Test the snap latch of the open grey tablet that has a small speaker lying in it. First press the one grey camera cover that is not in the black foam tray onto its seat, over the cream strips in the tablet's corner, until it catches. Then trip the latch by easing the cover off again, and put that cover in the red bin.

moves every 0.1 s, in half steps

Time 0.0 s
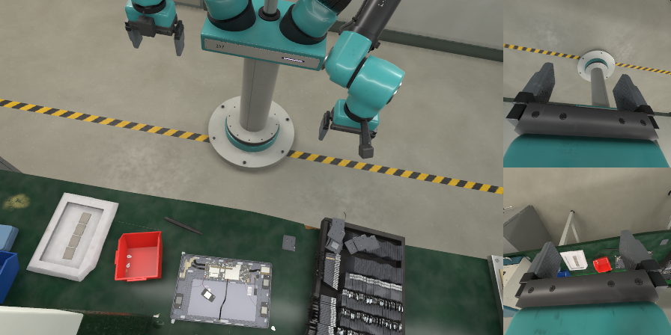C562 R454638399501600499599499484094 L570659352500600499401500516094

R500500500500500500466
R503502497500498500500
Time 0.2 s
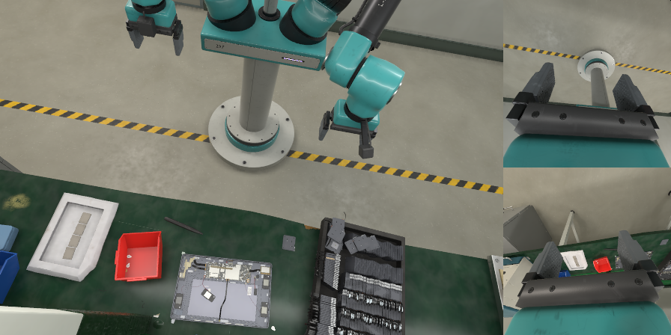C562 R454638398501600499599499485084 L570659352500600499401500516094

R506504493498492501500
R512510484496484502500
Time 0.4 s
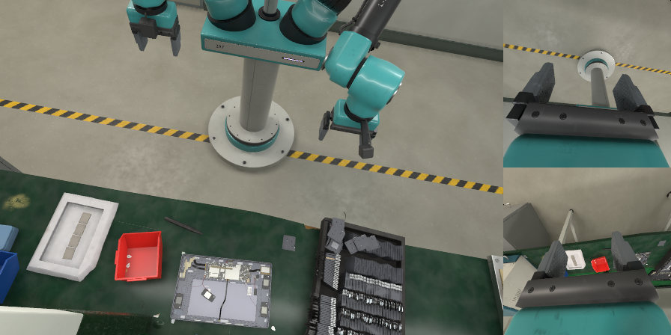C562 R454639397500600498599500489066 L570659352500600499401500516094

R521518473494476501500
R532526459492466501500
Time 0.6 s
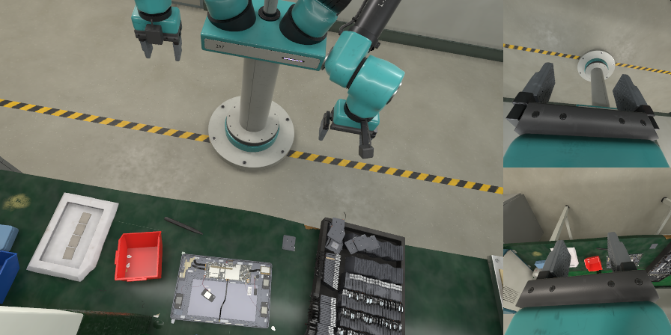C562 R457641394500600496600500499060 L570659352500600499401500516094

R539530450491454504500
R547538439490444507500
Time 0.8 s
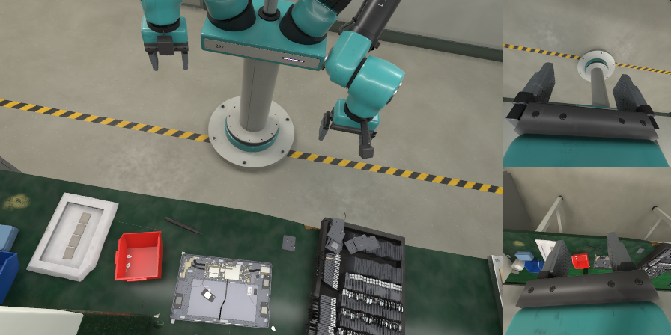C562 R462645388499600492598502518060 L570659352500600499401500516094

R556546425486434508500
R564550417485430511500
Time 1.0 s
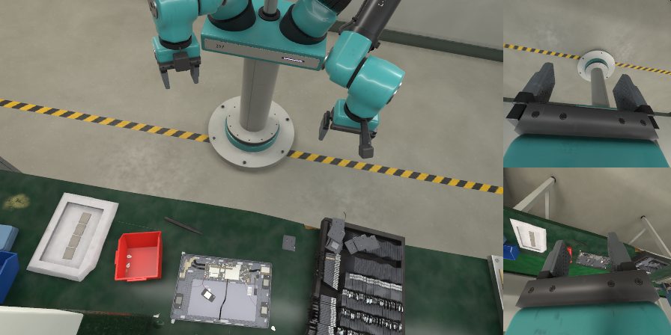C562 R468650379498599487590508543060 L570659352500600499401500516094

R567552411484426514500
R568552408485424515500
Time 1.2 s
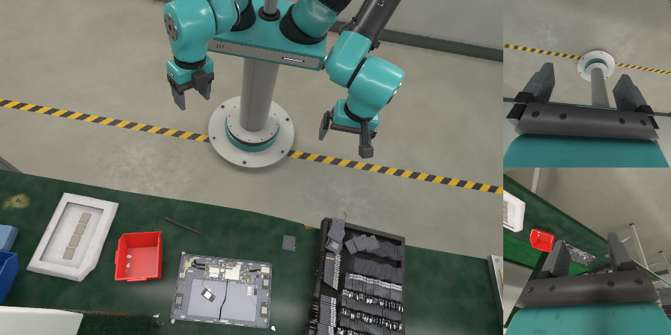C562 R476656369497598481574515565060 L570659352500600499401500516094

R570552407485424520500
R573552404486424522500
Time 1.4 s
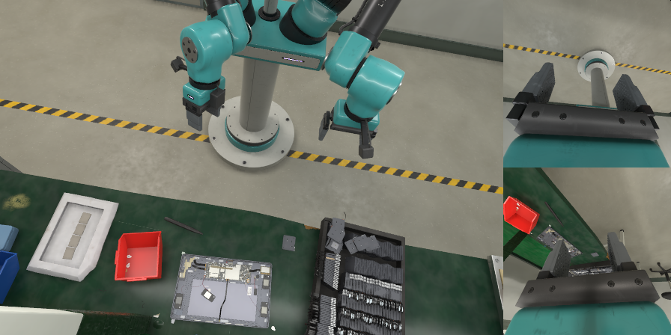C562 R484661359496597474550524583060 L570659352500600499401500516094

R572550406486426524500
R574552406485426526500
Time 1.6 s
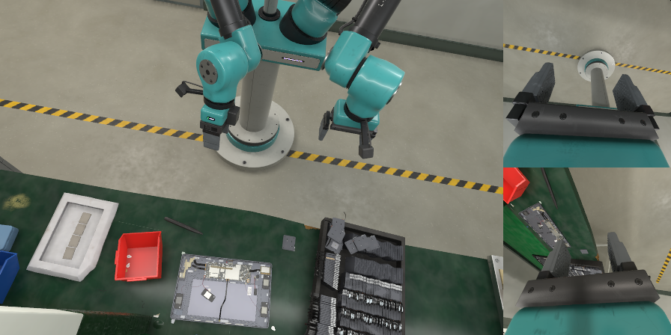C562 R492667348495595468522532592060 L570659352500600499401500516094

R576552405486428528500
R578552404487428530500
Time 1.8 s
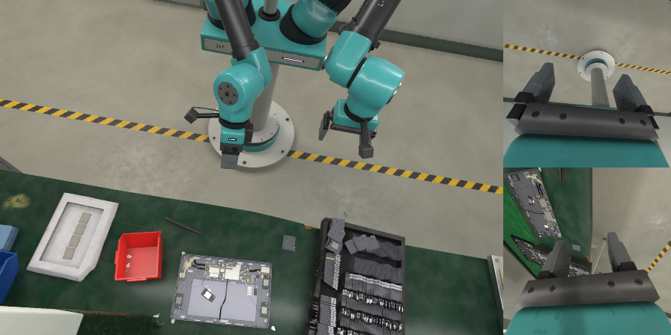C562 R500673338494593463493537593060 L570659352500600499401500516094

R578550406486430533500
R581552407487430534500
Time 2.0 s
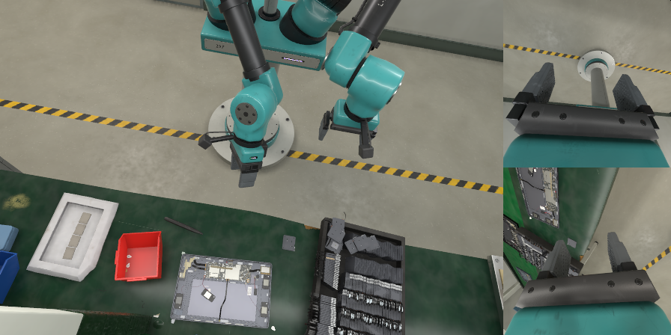C562 R509678327493590456463538585060 L570659352500600499401500516094

R583554406487430539500
R581554411488434541500
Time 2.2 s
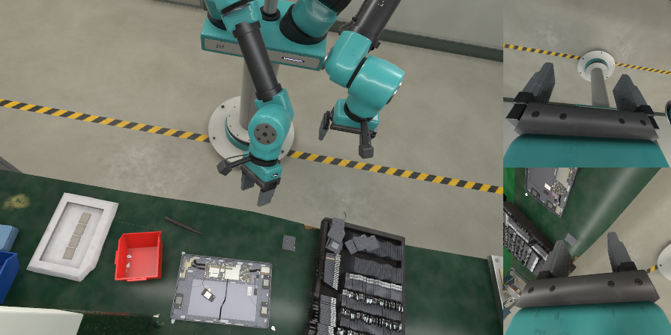C562 R518684317492587451438534570060 L570659352500600499401500516094

R582556413487436541500
R577556422489440540500
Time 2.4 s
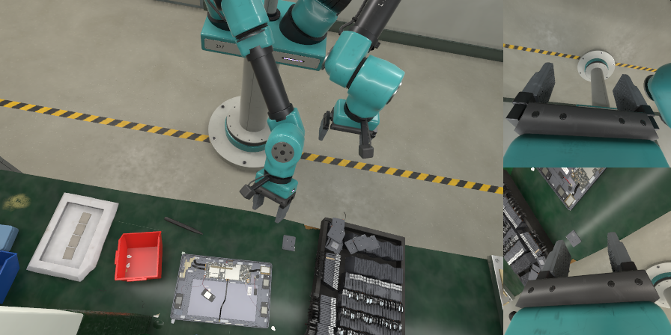C562 R527691308491583445418525551060 L570659352500600499401500516094

R567554430491446539500
R559550441491454535500
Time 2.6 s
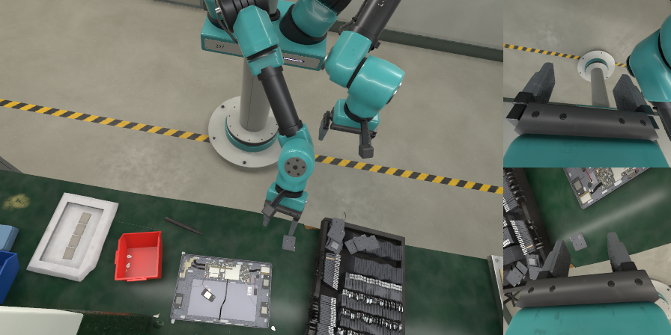C562 R534697301490580441407513533060 L570659352500600499401500516094

R549548452492462530500
R536540464495472522500
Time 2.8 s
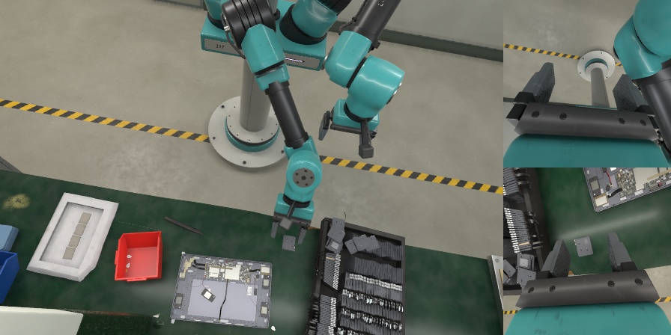C562 R539702296490578438402504520060 L570659352500600499401500516094

R524536476497484512500
R513528485496494506500
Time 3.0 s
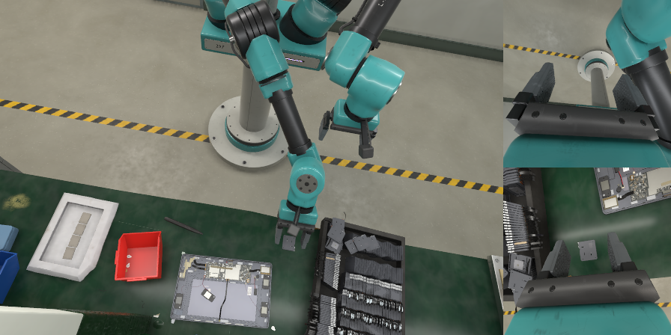C562 R542706294490577437401500516060 L570659352500600499401500516094

R506520493
R503510497
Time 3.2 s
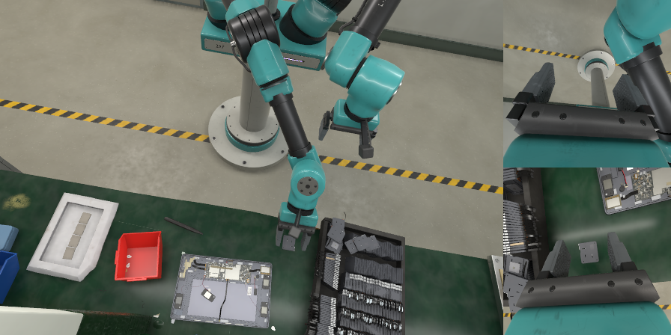C562 R542707294490577437401500516060 L570659352500600499401500516094

hold
hold
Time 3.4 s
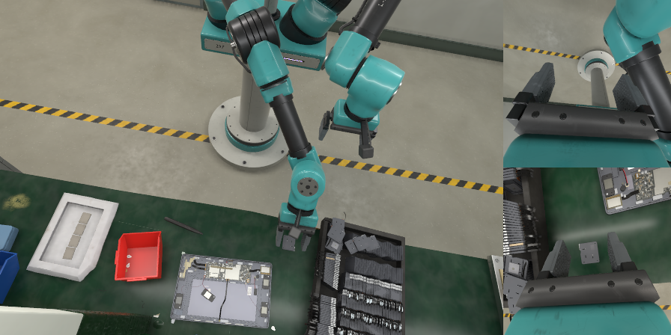C562 R542708294490577436401500516060 L570659352500600499401500516094

R500502500500500500486
R502510499
